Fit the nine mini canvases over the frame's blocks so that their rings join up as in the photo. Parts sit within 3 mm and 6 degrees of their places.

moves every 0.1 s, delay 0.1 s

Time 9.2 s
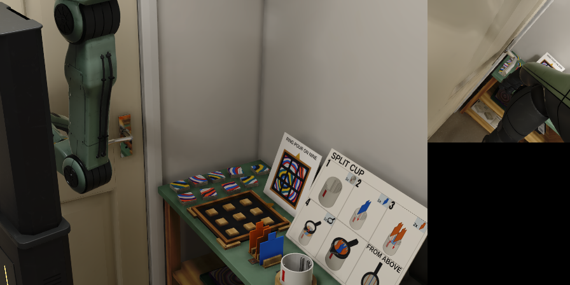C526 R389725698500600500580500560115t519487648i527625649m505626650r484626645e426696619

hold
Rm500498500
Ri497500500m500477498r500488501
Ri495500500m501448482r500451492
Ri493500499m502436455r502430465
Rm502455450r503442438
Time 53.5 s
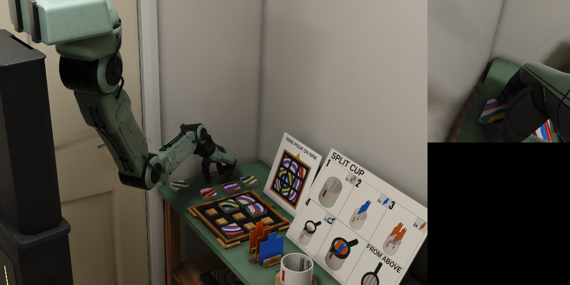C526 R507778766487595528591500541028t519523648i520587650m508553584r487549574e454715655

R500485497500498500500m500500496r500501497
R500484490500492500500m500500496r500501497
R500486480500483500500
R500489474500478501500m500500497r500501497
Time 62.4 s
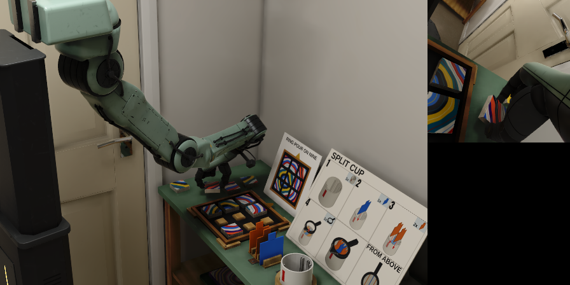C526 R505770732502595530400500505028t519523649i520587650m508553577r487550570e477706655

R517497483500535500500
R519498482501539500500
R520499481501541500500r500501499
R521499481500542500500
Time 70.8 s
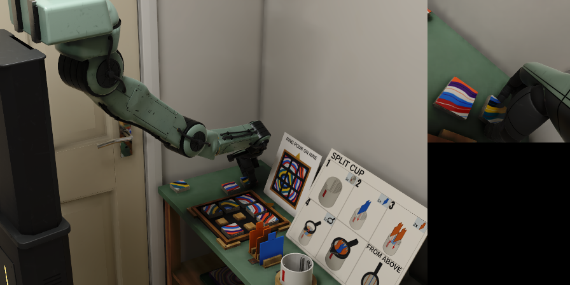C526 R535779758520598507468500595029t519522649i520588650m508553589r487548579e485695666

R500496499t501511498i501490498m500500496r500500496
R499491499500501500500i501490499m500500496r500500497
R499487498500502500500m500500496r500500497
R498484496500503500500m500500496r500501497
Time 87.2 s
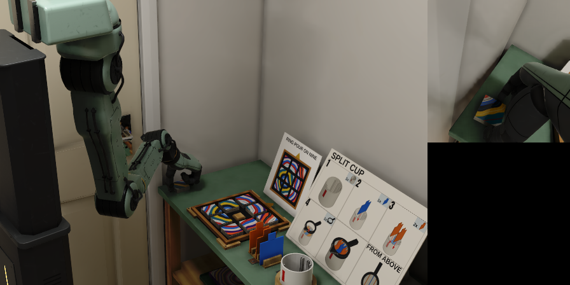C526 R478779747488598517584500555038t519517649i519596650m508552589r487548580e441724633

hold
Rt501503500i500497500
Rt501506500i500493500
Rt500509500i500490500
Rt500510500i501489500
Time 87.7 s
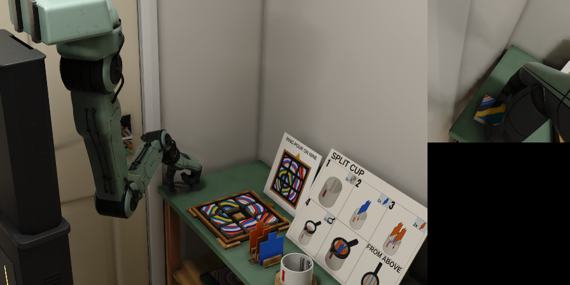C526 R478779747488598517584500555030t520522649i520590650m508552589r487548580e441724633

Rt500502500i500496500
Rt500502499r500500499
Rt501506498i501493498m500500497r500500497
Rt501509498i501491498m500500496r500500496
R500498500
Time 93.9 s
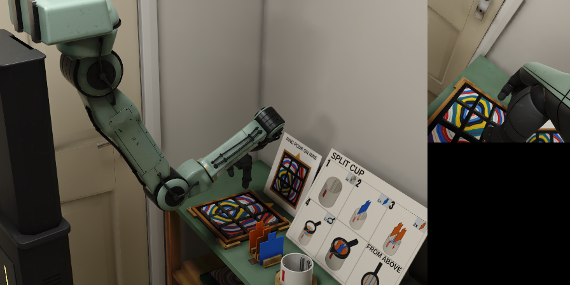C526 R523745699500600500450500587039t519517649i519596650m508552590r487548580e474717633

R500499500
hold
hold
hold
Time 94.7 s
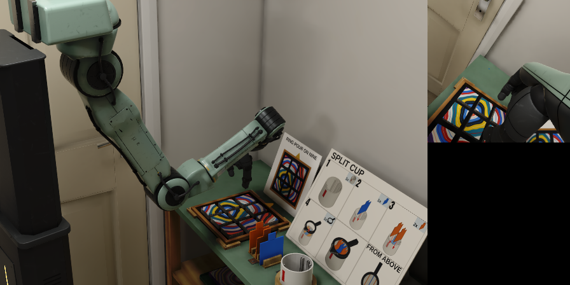C526 R523745699500600500450500587039t519517649i519596650m508552590r487548580e474716633

hold
hold
hold
hold
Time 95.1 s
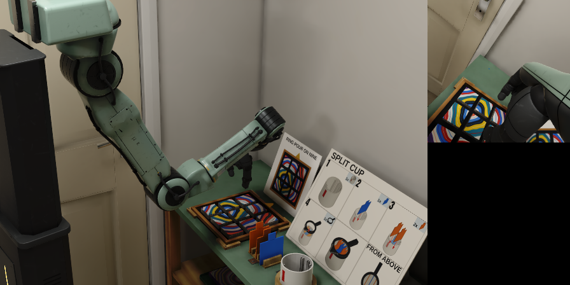C526 R523745699500600500450500587039t519517649i519596650m508552590r487548580e474716633

done
